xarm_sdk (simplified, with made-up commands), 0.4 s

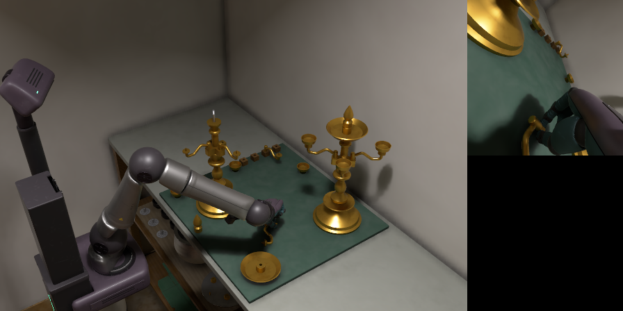R 558 -190 28, 36 -6 -93, 57 80 17, 0, tips 13 39 124, 16 58 125, 7 44 66, -10 41 58, -22 40 53. Base. Camera -218 -1239 1258, 42 69 -59, 85 -53 -3
arm.set_servo_cartesian([558.0, -189.6, 28.1, 169.7, 18.6, 141.2])
arm.set_gripper_position(0)
arm.move_thumb(13.3, 39.2, 124.3)
arm.move_index(16.1, 58.0, 125.4)
arm.move_middle(6.5, 43.9, 66.2)
arm.move_ring(-9.6, 41.4, 58.4)
arm.move_little(-21.5, 40.4, 53.4)
base.move(0.0, 0.0, 0.0)

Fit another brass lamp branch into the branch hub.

arm.set_servo_cartesian([559.9, -193.0, 29.6, 166.4, 3.3, 140.4])
arm.move_thumb(16.1, 44.1, 123.0)
arm.move_index(16.3, 52.4, 123.8)
arm.move_middle(6.5, 43.8, 66.4)
arm.move_ring(-9.6, 41.5, 58.1)
arm.move_little(-21.2, 40.0, 53.8)
base.move(0.0, 0.2, 0.0)
